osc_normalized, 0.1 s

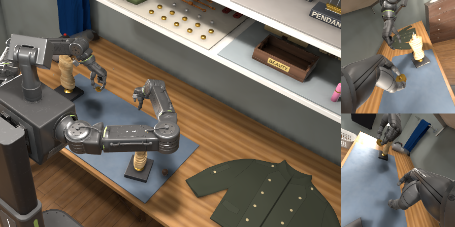R 485 -143 318, -11 7 -99, 53 85 0, 28, tips 12 11 104, 12 67 105, 5 36 63, -8 34 56, -18 33 50. L 433 46 337, -23 -13 -97, -50 87 0, 11, tips 13 -23 104, 13 -56 105, 6 -37 58, -8 -34 52, -18 -33 46. Base. Camera -603 -952 1596, 62 36 -70, 59 -80 11

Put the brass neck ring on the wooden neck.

[0.002, -0.001, -0.001, 0.000, 0.000, 0.000, 0.30, 0.000, 0.000, 0.000, 0.000, 0.000, 0.000, 0.000, 0.000, 0.000, 0.000, 0.000, 0.000, 0.000, 0.000, 0.000, 0.003, -0.001, -0.001, 0.000, 0.000, 0.000, 1.00, 0.003, -0.006, -0.001, 0.002, 0.006, -0.001, 0.000, 0.000, 0.000, 0.000, 0.000, 0.000, 0.000, 0.000, 0.000, 0.006, -0.169, -0.050]
